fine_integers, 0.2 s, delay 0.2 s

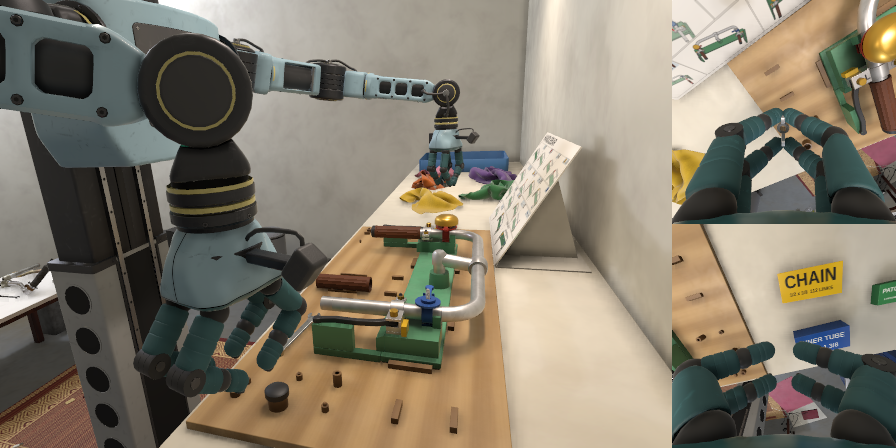R 392 -384 159, -1 1 -100, -27 -96 -1, 15, tips 19 -15 109, 19 16 109, -19 15 109, -19 -15 109. L 504 497 167, 0 1 -100, -53 -85 0, 0, tips 19 6 131, 19 -8 131, -19 -8 131, -19 6 131. Base. Camera 565 -634 364, -30 92 -26, 95 30 -6
39155,-38364,15867,-31032,4313,125,1483,1855,-1536,10882,1857,1568,10861,-1857,1505,10891,-1857,-1518,10883,50379,49735,16657,-30141,8656,53,0,1868,574,13069,1857,-830,13099,-1857,-766,13075,-1857,628,13085,0,0,0

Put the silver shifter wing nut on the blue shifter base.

39088,-37403,16326,-31143,4309,79,1520,1855,-1559,10886,1857,1592,10853,-1857,1424,10839,-1857,-1560,10883,50269,50706,16183,-30246,8658,-7,0,1860,-912,12280,1857,1509,11741,-1857,1463,11752,-1857,-1625,11709,7,186,6
